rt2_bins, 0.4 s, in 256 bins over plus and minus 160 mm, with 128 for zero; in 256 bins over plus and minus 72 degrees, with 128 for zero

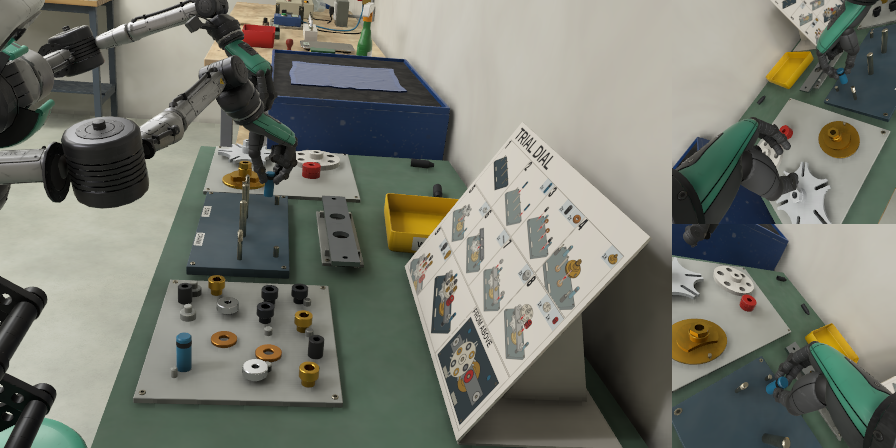R 590 138 71, -2 2 -100, 90 43 -1, 9, tips 15 36 124, 23 60 126, 6 58 125, -10 43 56, -22 42 51. L 543 385 137, 0 0 -100, -89 45 0, 35, tips 15 -21 124, 23 -72 125, 6 -72 125, -10 -40 66, -22 -39 60. Base. Camera 576 -1062 505, 11 91 -40, 99 -8 9

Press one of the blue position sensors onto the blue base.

0 128 138 125 128 128 130 255 128 128 128 128 128 128 128 128 128 128 128 128 128 128 128 128 128 128 128 128 128 160 128 128 128 128 128 128 128 128 128 128 128 128 128 128 128 128 128 128
